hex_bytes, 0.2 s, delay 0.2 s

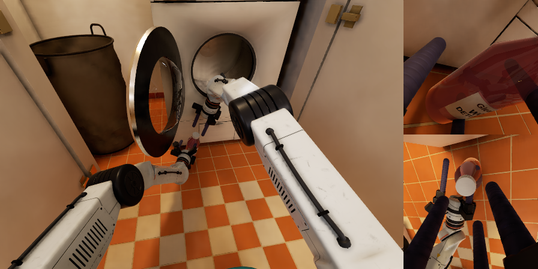R -3 559 708, -30 95 11, 68 13 72, 61. L -65 710 746, 19 16 97, 71 -70 -3, 94. Camera 796, 0 65 76, 100 0 0

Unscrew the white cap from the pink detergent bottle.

8008008008008008007857FA8087FF7FF80781434F
